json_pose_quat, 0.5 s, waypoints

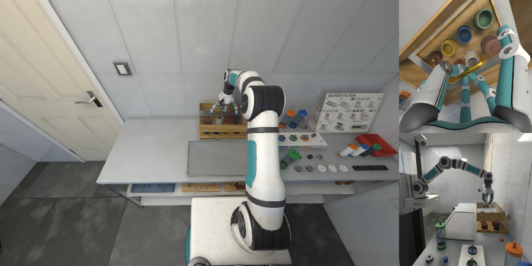R 738 10 205, 5 4 -100, 100 0 5, 8, tips 0 -12 146, 89 -29 145, 7 10 146, -7 10 146, -89 -29 145. Base. Camera 21 186 820, 64 -1 -77, -1 -100 0
{"arm": {"position": [0.738, 0.010, 0.205], "rotation": [0.004, 0.707, 0.707, 0.034], "gripper": 0.008, "thumb": [0.000, -0.012, 0.146], "index": [0.089, -0.029, 0.145], "middle": [0.007, 0.010, 0.146], "ring": [-0.007, 0.010, 0.146], "little": [-0.089, -0.029, 0.145]}, "base": [0.000, 0.000, 0.000]}

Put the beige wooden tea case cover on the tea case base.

{"arm": {"position": [0.745, -0.007, 0.207], "rotation": [0.006, 0.707, 0.707, 0.034], "gripper": 0.000, "thumb": [0.000, 0.006, 0.133], "middle": [-0.001, -0.006, 0.135], "ring": [-0.001, -0.005, 0.136], "little": [-0.090, -0.029, 0.144]}}
